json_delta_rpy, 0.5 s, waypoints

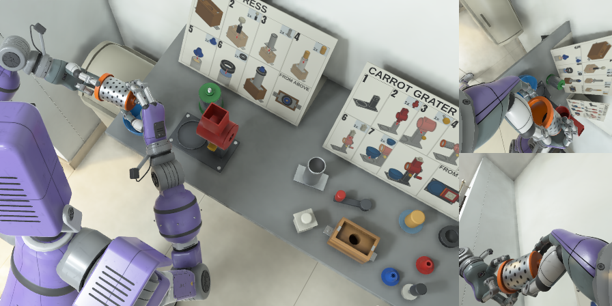R 429 99 225, 29 95 -14, 60 -7 80, 65, tips 15 2 125, 24 82 126, 6 83 125, -10 43 55. L 423 178 219, 8 -100 5, -34 2 94, 66, tips 15 -8 125, 24 -88 125, 6 -89 125, -10 -42 56. Base. Camera 85 -427 1369, 29 19 -94, 52 -85 -1

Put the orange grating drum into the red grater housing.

{"right": {"position": {"x": -1.2, "y": -143.9, "z": 36.5}, "rotation": {"roll": -11.8, "pitch": 5.0, "yaw": -3.6}, "grip": 0.83, "thumb": {"thumb_x": -0.1, "thumb_y": -3.2, "thumb_z": 0.0}, "index": {"index_x": 0.0, "index_y": 12.9, "index_z": -0.1}, "middle": {"middle_x": 0.0, "middle_y": 12.0, "middle_z": 0.0}, "ring": {"ring_x": 0.1, "ring_y": -2.6, "ring_z": 10.3}}, "left": {"position": {"x": 44.9, "y": -75.8, "z": -38.1}, "rotation": {"roll": 0.2, "pitch": 10.3, "yaw": -3.1}, "grip": 0.53, "thumb": {"thumb_x": 2.1, "thumb_y": -36.1, "thumb_z": -6.9}, "index": {"index_x": -1.8, "index_y": 18.6, "index_z": -1.7}, "middle": {"middle_x": -0.2, "middle_y": 19.6, "middle_z": -3.7}, "ring": {"ring_x": 0.0, "ring_y": 0.0, "ring_z": -0.1}}}
